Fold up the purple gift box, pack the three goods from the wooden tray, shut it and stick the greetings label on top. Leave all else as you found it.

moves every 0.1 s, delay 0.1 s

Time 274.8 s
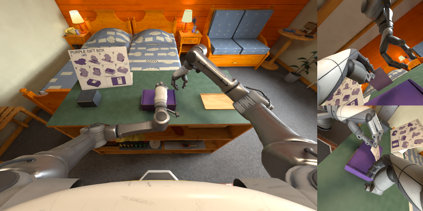C553 R534624383524597498403525508022t515531634i525569635m506570635r489570631e596591318 L503617372497553585502585447000t518455634i525442635m507442635r489444631e421626297 E500552

Lt499495498m499503499
Lt499495498i499503499
Lt499495498
L498500499t499495499
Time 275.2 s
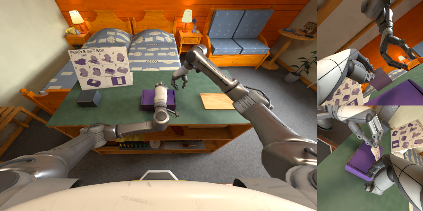C553 R534624384524597498403524508022t515531634i525569635m506570635r489570631e596591318 L503617372497553585502585447000t518455634i525442635m506442635r489444631e420626297 E500552

Lt499495498
Lt499495498
Lt499495498
Lt499495498
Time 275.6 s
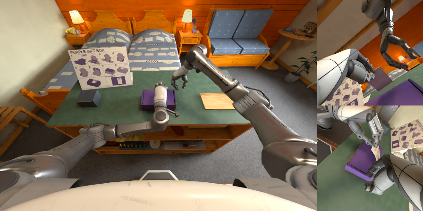C553 R534624384524597498403524508022t515531634i525569635m506570635r489570631e596591318 L503616372497553585502585447000t518455634i524442635m506442635r489444631e420626297 E500552

L500505499501500500500t499495498m500502499
L500514499503500500500t499495498e499500500
L499520497504500500500t499495499e499502498
L499520493t499495498e499504496
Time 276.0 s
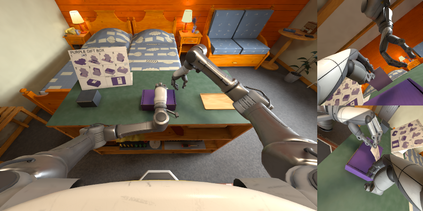C553 R534624384524597498403524508022t515531634i525569635m506570635r489570631e596591318 L503619372497552586502586448000t518456634i524442635m506443635r489444631e420626296 E500552

R490502499 L499518490t499495498e500505494
R475504500 L500517489t499495498e500504494
R459507500 L499517490t499495498
R448509501 L499517492t499495498
